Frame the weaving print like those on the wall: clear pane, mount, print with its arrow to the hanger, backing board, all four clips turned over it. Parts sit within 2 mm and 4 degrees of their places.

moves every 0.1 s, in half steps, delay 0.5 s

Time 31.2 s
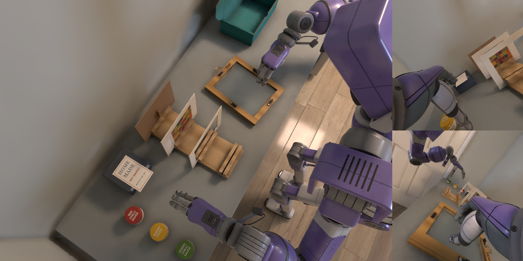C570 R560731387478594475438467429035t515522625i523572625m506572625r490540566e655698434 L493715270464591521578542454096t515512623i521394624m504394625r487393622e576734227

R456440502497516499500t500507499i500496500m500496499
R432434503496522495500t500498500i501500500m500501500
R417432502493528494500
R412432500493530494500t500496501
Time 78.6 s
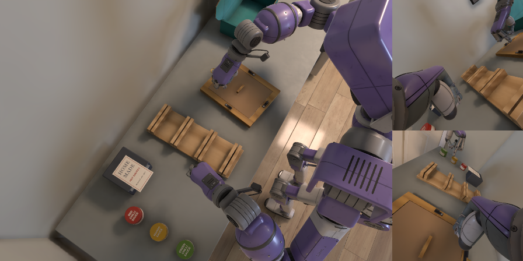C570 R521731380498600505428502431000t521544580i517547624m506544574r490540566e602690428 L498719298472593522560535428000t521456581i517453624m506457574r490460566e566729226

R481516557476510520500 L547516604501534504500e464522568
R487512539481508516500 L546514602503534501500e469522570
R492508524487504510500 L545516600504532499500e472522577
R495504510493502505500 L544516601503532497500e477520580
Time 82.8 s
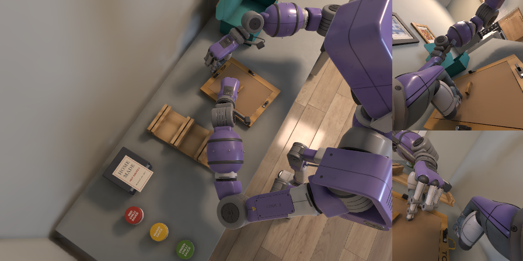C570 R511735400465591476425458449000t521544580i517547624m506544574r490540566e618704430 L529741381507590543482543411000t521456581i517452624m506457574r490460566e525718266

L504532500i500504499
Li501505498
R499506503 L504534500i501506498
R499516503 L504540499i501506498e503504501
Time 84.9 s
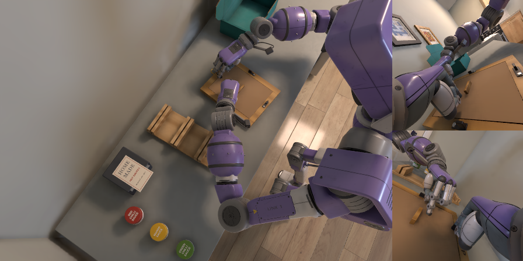C570 R520740398465590476425457449000t521544580i516556627m506544574r490540566e627706431 L529741380508589546483546413000t521456581i517450625m506457574r490460566e526718264

R484482487i502486496 Li502511495
R496472495i502488495
R519470505503502503500e523474515
R547476516506502504500i500502501 Li502511495
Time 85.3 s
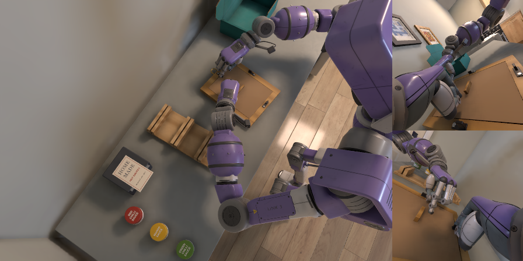C570 R521740398465590476425457449000t521544580i516558627m506544574r490540566e628706431 L529741380508589546483546413000t521456581i517450625m506457574r490460566e526718264

R578486525507504506500i499506502 Li502512495
R598498531 Li502513495
R606502534500498500500i500502501 Li503514495
R597508533494496496500i500502501 Li503515494
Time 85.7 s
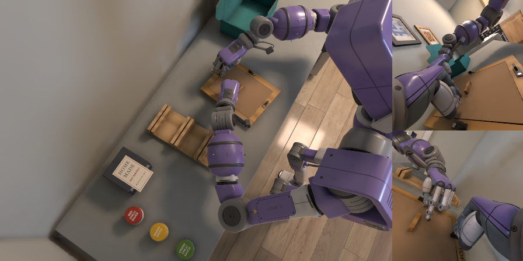C570 R519736396465591476425458449000t521544580i518543623m506544574r490540566e626705431 L529741380508589546483546413000t521456581i517448626m506457574r490460566e526718264

R572516526493496494500
R545526517493498494500 Li501516494
R521536509 Li501516494
R497536499 Li503516494
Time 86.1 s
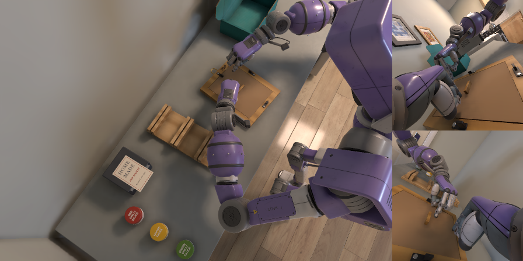C570 R534733400461590481425457449000t521544580i518545624m506544574r490540566e642699435 L529741380508589546483547413000t521456581i516447626m506457574r490460566e526718264

R475524484499498498500 Li504518493
R466510474 Li503518493
R475502475
R485504478i499505502
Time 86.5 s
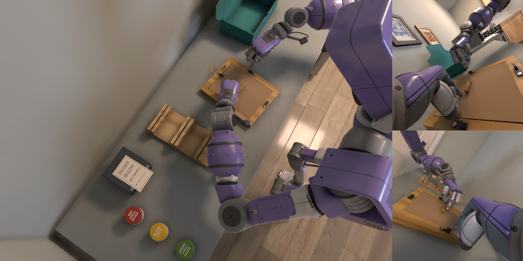C570 R550735405464591477425458449000t521544580i518547624m506544574r490540566e657694434 L529741380508588546483547413000t521456581i517448626m506457574r490460566e526718264

R495504481i498506502e497494503
R502504482i498507502
R506502483i498507502
R510502481
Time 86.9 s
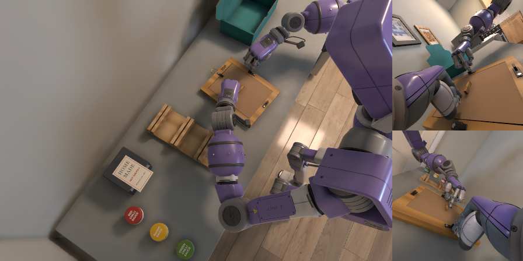C570 R548740403465591476425458449000t521544580i519541622m506544574r490540566e654697434 L529741380508589546483546413000t521456581i517451625m506457574r490460566e526718264

R512502482i498506502 Li503516493
R513502484i498507502
Ri498507502
R500502489 Li504518492
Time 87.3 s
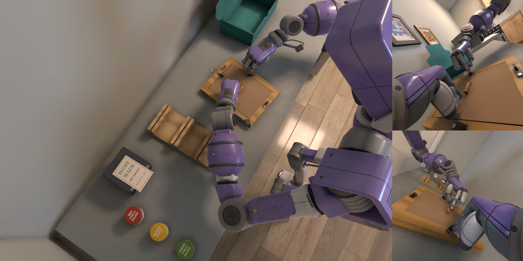C570 R547740400465591477425458449000t521544580i518544623m506544574r490540566e653697434 L529741380508589546483546413000t521456581i517451625m506457574r490460566e526718265

R493502492i499503501
R489496498 Li504518491
R487482505 Li504519491
R488474509
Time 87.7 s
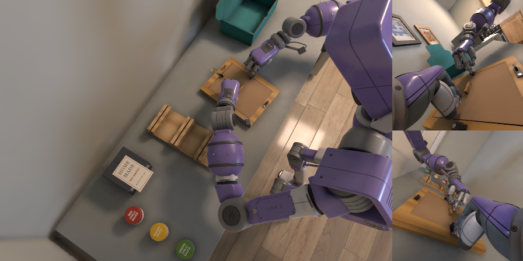C570 R549740398464591477425458449000t521544580i517549625m506544574r490540566e654696434 L529741380508589546483546413000t521456581i517451625m506457574r490460566e526718265

R492474507i501496499
R495482504i501495499
R496492501 Li504520491
hold
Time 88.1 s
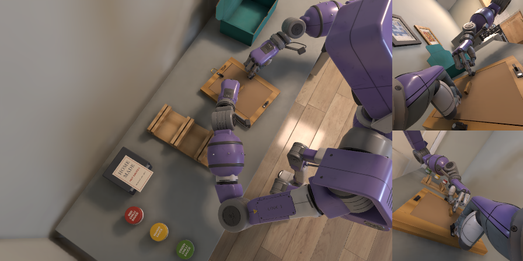C570 R548739397465591476425458449000t521544580i516553626m506544574r490540566e654696434 L529741380508589546483546413000t521456581i517450625m506457574r490460566e526718264

Li504521490
hold
hold
hold
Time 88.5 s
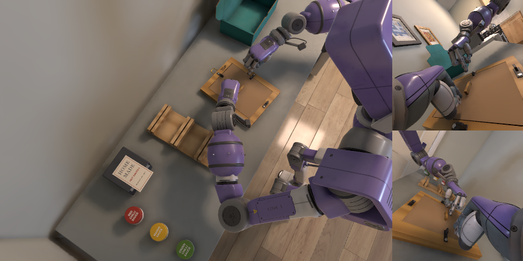C570 R547734398465591476425458449000t521544580i517550625m506544574r490540566e653695435 L529741380508589546483547413000t521456581i517450625m506457574r490460566e526718264

R495502504 Li505521490
hold
R495502504
hold
Li505521489
hold
L499532498494500500500
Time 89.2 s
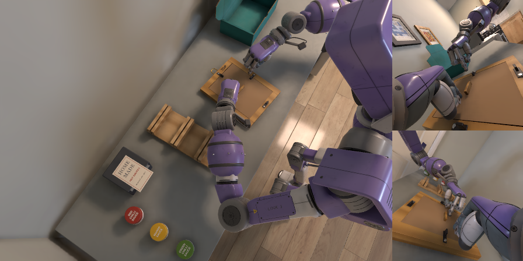C570 R547734398465591476425458449000t521544580i517548625m506544574r490540566e653695435 L529741380508589546483546413000t521456581i517451625m506457574r490460566e526718265

L499510498498500501500
L507492495
L517478489499500503500i504518491
L542472481500502504500i502508495
L568476469498502507500t500499500i498491505
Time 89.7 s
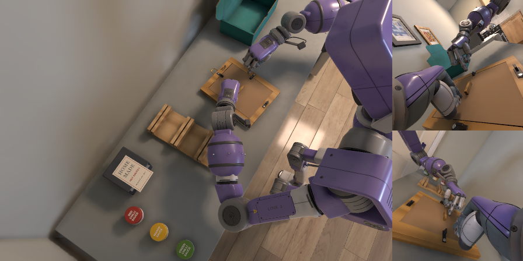C570 R547734398465591476425458449000t521544580i517548625m506544574r490540566e652695435 L529741380508589546483547413000t521456581i517451625m506457574r490460566e526718265

R495496482497498497500 L584486463i498492504
R489490459493496492500 L590490461i498487506
R481490434485496484500 L590494461497502499500i499493503
R478498421479500480500 L586496462496500495500i499495502
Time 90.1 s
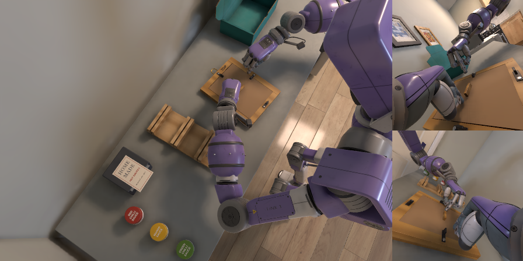C570 R546734398465591476425458449000t521544580i517548625m506544574r490540566e652695435 L531739379508589546483546413000t521457581i520467617m506457574r490460566e526718264

R481512428479502480500 L575500467493500494500
R487524449483504483500e464514497 L560502472
R494532472489504489500 L540502482497500497500
R498534490
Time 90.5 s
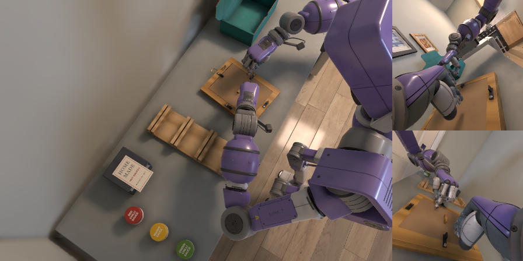C570 R546733395468591474425458449000t521544580i517548625m506544574r490540566e650696435 L547735372505589545481545413000t521456581i518457623m506457574r490460566e529720258

R502536499
R501532502500500500500
R503530501
R505534502i500499500
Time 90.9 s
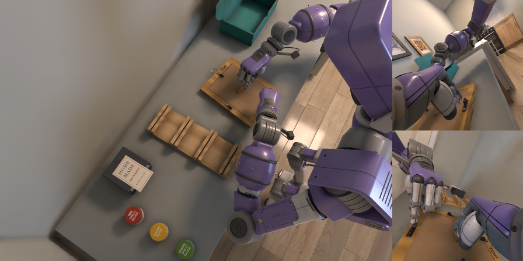C570 R542735380480590462419463455000t521544580i517548625m506544574r490540566e641700434 L562735365507590542482543411000t521456580i517452625m506457574r490460566e534725256

R505538502
Ri500499500
hold
R502536499
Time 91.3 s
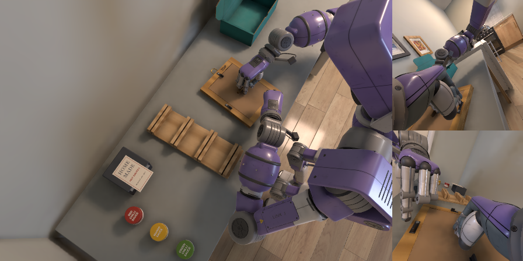C570 R542741379481590460418463456000t521544580i517548624m506544574r490540566e640702434 L564735364508590542483543411000t521456580i517452625m506457574r490460566e534726255

hold
Ri499498499
Ri499497499 L497502503
L495504504
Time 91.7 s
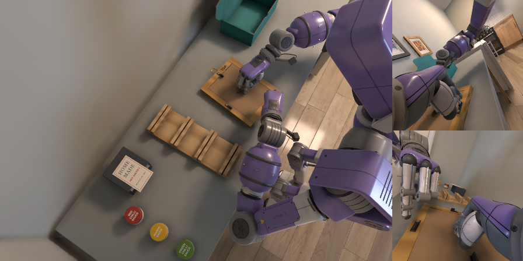C570 R542741379479589459419461457000t521544580i517549625m506544574r490540566e641703433 L565735364508590542483543411000t521456580i517452625m506457574r490460566e534725255

Ri500497499
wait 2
R503538501 L496510501
R504538500 L496520501
L496526501497500499500
L495522504
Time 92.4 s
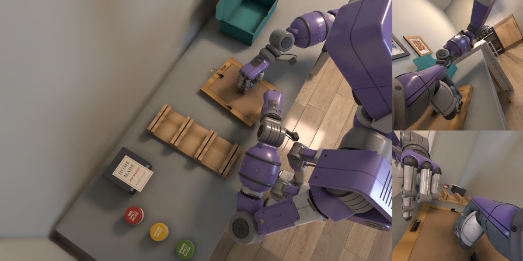C570 R542741379479589459419461457000t521544580i517549625m506544574r490540566e641703433 L564735364508590542483543411000t521456580i517452625m506457574r490460566e534726256

L488514513
L481506522
Ri500496499 L476502520
L472502511
L471502503i499496501
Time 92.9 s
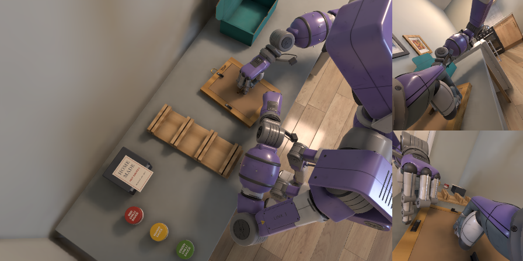C570 R543741379478589459419461457000t521544580i517549625m506544574r490540566e641703433 L564738364508591541483542411000t521456580i517452625m506457574r490460566e535726255

Ri501494498 L467502498
L467500493i499497501
L468500489i499497501
R502538499 L472502487
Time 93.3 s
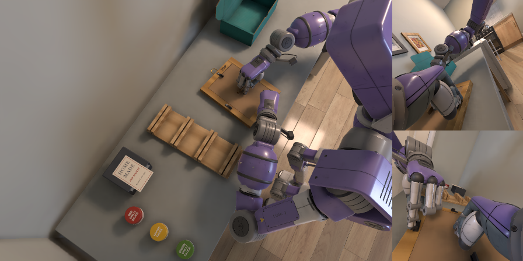C570 R543741379478589460419461457000t521544580i517550625m506544574r490540566e641703433 L562740367509591541483542411000t521456580i518455624m506457574r490460566e535726257

L475502490i500502499
L480502493i500503499
L486500497i501508498
Ri500493498 L491500510i502511497
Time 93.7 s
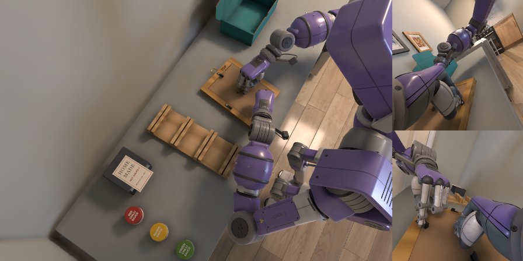C570 R543741379478589459419460457000t521544580i517550625m506544574r490540566e641703433 L558740367509591541483542411000t521456580i517451625m506457574r490460566e533724255

L497496520
Ri501493497 L501486519i501510497
L501474513i500506498
L488470502501502502500i500504499
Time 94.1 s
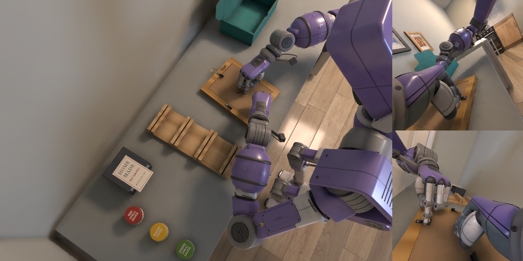C570 R543741379478589459419460457000t521544580i517550625m506544574r490540566e641703433 L556740365509591541483542411000t521456580i516443627m506457574r490460566e533722252

Ri501494498 L471470496499502503500i500499500
L444480488498504505500i500497501
L424488480498504507500
Ri500495498 L410496477500504504500i500499501
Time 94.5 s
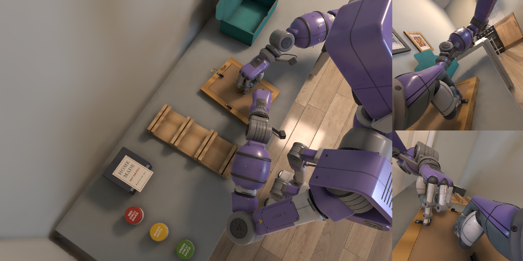C570 R542741379478589459419460457000t521544580i517548624m506544574r490540566e641703433 L556738367508591541483542411000t521456580i517452625m506457574r490460566e532723256

L407502476
L410506477500498496500
L421512479502496493500i499499500
L442520484502496493500
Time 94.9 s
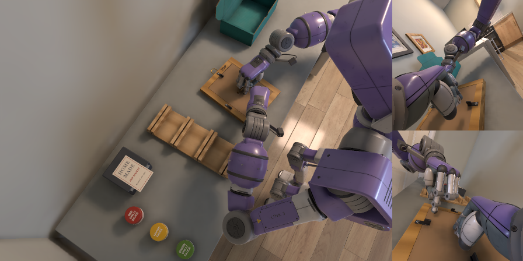C570 R542741379478589459419460457000t521544580i517548624m506544574r490540566e641703433 L551733366507591540480541411000t521456580i518454624m506457574r490460566e528718256

Ri500496498 L465526492500496496500
L482532498e503504497
Ri500497498 L495534504i500498501e503506501
Ri500498499 L508524521
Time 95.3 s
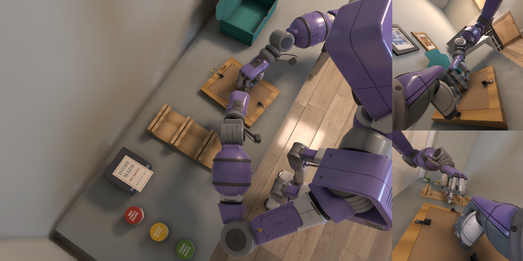C570 R542741379478589459419460457000t521544580i517548624m506544574r490540566e641703433 L533732361506591540479541411000t521456580i518454624m506457574r490460566e526710248

L518512536
Ri500499499 L519504538
L514502531
Ri499500499 L509502524i499495502
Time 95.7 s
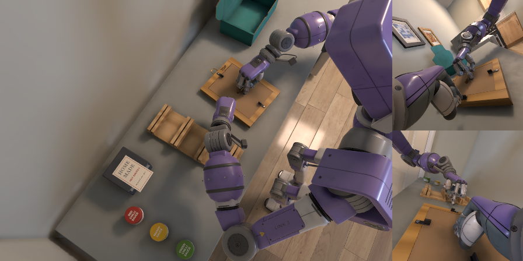C570 R542741379478589459419460457000t521544580i517548624m506544574r490540566e641703433 L524737359508591541482542411000t521456580i518454624m506457574r490460566e527710246

Ri499500499 L505502524
Ri499501500 L498502522i498490504
Ri499501500 L492502523i498489504
Ri499502500 L488502518i498488504
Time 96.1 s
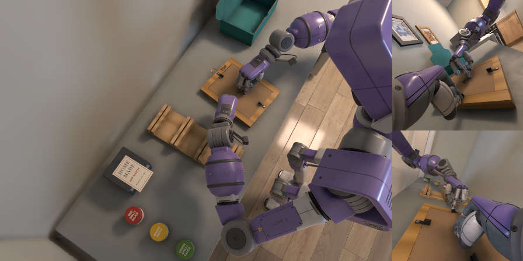C570 R542741379478589460419461457000t521544580i517548624m506544574r490540566e641703433 L527740363508591541482542411000t521456580i518457623m506457574r490460566e527713250

L486502514
Ri499502500 L487502510i498489503
Ri499502500 Li497487504
Ri499502500 L491500499i497486504
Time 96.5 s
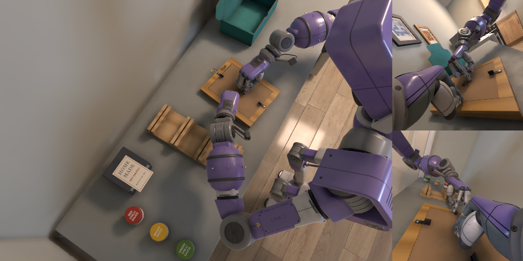C570 R542741379478589460419461457000t521544580i517548625m506544574r490540566e641703433 L528740367508591541482542411000t521457580i518459622m506457574r490460566e526714254

Ri499502500 L496496491i497485504
L498484490
L502474493i497488503
Ri499503500 L501472497
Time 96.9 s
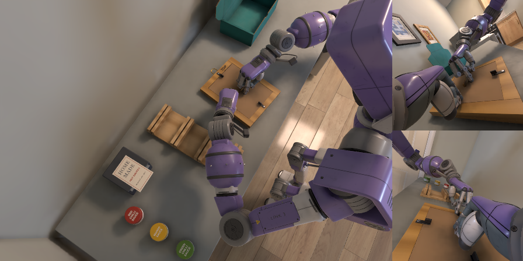C570 R543741379478589460419461457000t521544580i517550625m506544574r490540566e641703433 L528740369509591541482542411000t521457580i518458623m506457574r490460566e526714256

L500480500i500501500
Li501508498
Ri498504500 L496498501
Li501505499
